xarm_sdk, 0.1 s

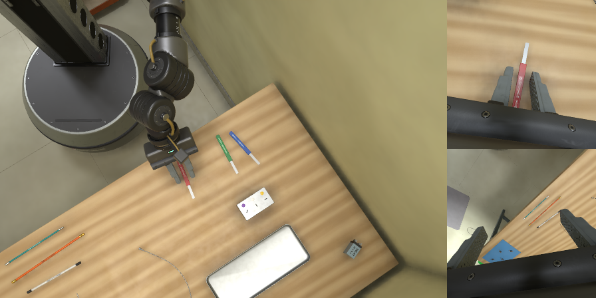R 519 93 1140, 0 0 -100, 0 100 0, 110. L 462 493 816, 57 24 -79, 38 -92 0, 26. Camera 554 592 1732, -17 0 -99, 1 100 0
right.set_servo_cartesian([519.4, 92.7, 1139.6, -180.0, 0.0, -180.0])
right.set_gripper_position(850)
left.set_servo_cartesian([462.3, 492.5, 815.6, -179.8, -38.1, 22.4])
left.set_gripper_position(201)

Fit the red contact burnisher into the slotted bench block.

right.set_servo_cartesian([519.5, 92.8, 1139.8, -180.0, 0.0, -179.9])
left.set_servo_cartesian([462.3, 492.5, 815.5, -179.8, -38.2, 22.4])
left.set_gripper_position(1)
